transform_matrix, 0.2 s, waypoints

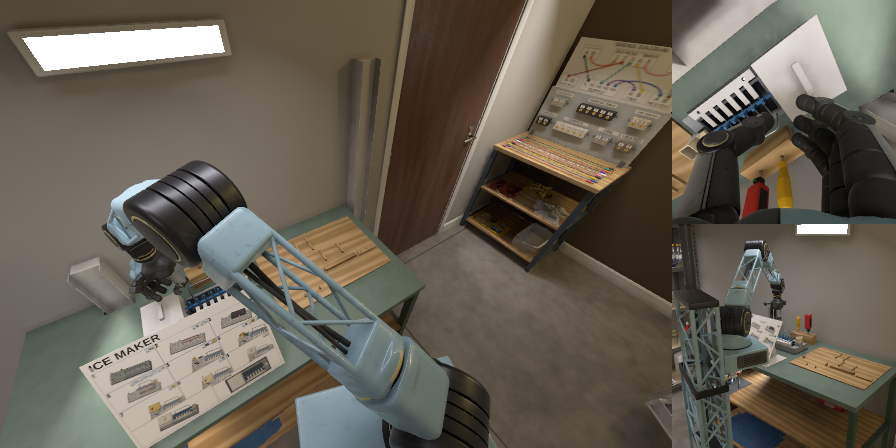R 615 613 176, 1 6 -100, 28 96 6, 26, tips 0 -25 176, 30 24 178, 0 23 178, -30 23 178. Base. Camera 20 185 927, 71 -17 -69, -24 -97 0
matrix: -0.960 0.280 0.007 0.615 0.279 0.958 0.058 0.613 0.009 0.058 -0.998 0.176; gripper: 0.026; thumb: 0.000 -0.025 0.176; index: 0.030 0.024 0.178; middle: 0.000 0.023 0.178; ring: -0.030 0.023 0.178
base: 0.000 0.000 0.000

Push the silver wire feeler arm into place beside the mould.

matrix: -0.842 0.540 0.018 0.630 0.540 0.841 0.037 0.596 0.005 0.041 -0.999 0.176; middle: 0.000 0.024 0.178; ring: -0.030 0.022 0.178
